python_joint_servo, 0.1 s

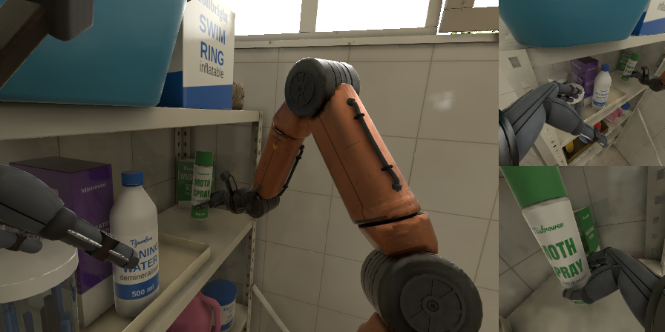R joints -7 24 -49 125 164 47 -93, 506 -449 77, 90 22 -38, 23 -97 -2, 45, tips 13 9 104, 17 66 105, 3 67 105, -11 66 102. L joints -44 -23 -26 130 17 35 5, 316 64 252, -16 -73 -66, -98 20 1, 81, tips 13 10 103, 18 -89 104, 3 -89 105, -11 -90 102. Torso joints 458. Camera 142 196 351, 32 -92 -21, -94 -34 5
right.servo_j([-0.115, 0.420, -0.857, 2.179, 2.854, 0.815, -1.629])
right.gripper.move(0.045)
right.move_thumb(0.013, 0.009, 0.104)
right.move_index(0.017, 0.066, 0.105)
right.move_middle(0.003, 0.067, 0.105)
right.move_ring(-0.011, 0.066, 0.102)
left.servo_j([-0.761, -0.404, -0.458, 2.264, 0.294, 0.617, 0.090])
left.gripper.move(0.081)
left.move_thumb(0.013, 0.010, 0.103)
left.move_index(0.018, -0.089, 0.104)
left.move_middle(0.003, -0.089, 0.105)
left.move_ring(-0.011, -0.090, 0.102)
torso.move(0.458)

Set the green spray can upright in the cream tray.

right.servo_j([-0.151, 0.370, -0.874, 2.174, 2.853, 0.762, -1.651])
right.gripper.move(0.031)
right.move_thumb(0.016, 0.043, 0.096)
right.move_index(0.017, 0.046, 0.101)
right.move_middle(0.003, 0.055, 0.102)
right.move_ring(-0.011, 0.063, 0.101)
left.servo_j([-0.762, -0.402, -0.459, 2.263, 0.295, 0.617, 0.089])
